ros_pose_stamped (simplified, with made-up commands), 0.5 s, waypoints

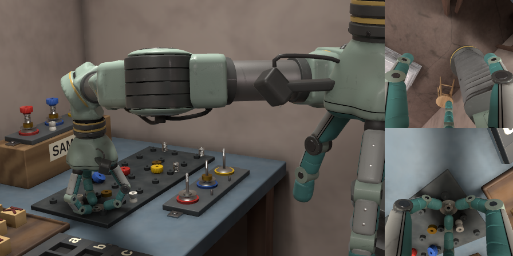R 377 -592 12, 0 0 -100, 75 -67 0, 28, tips 0 -23 132, 19 10 132, -19 11 132. L 444 87 258, 0 0 -100, 0 -100 0, 142, tips 0 82 147, 71 -41 147, -71 -41 147. Base. Camera 826 362 468, -56 -78 -28, -81 59 -2
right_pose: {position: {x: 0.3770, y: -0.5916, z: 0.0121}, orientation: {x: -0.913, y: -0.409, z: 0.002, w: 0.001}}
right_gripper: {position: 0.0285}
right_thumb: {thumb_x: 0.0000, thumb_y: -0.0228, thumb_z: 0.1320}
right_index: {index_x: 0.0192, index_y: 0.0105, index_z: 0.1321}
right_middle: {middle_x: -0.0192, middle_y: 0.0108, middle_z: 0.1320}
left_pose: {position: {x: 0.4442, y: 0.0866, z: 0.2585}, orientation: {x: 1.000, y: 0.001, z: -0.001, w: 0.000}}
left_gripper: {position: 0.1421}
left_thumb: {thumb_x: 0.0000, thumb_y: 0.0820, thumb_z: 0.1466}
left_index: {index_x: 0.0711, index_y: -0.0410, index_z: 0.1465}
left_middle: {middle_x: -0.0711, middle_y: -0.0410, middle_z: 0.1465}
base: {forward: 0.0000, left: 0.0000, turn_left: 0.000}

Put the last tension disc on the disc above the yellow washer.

right_pose: {position: {x: 0.3760, y: -0.5926, z: 0.0431}, orientation: {x: -0.907, y: -0.421, z: 0.003, w: -0.002}}
right_gripper: {position: 0.0135}
right_thumb: {thumb_x: 0.0000, thumb_y: -0.0192, thumb_z: 0.1299}
right_index: {index_x: 0.0121, index_y: 0.0070, index_z: 0.1282}
right_middle: {middle_x: -0.0132, middle_y: 0.0077, middle_z: 0.1287}
left_pose: {position: {x: 0.4443, y: 0.0865, z: 0.2584}, orientation: {x: 1.000, y: 0.001, z: -0.001, w: 0.001}}
base: {forward: 0.0001, left: 0.0000, turn_left: 0.000}
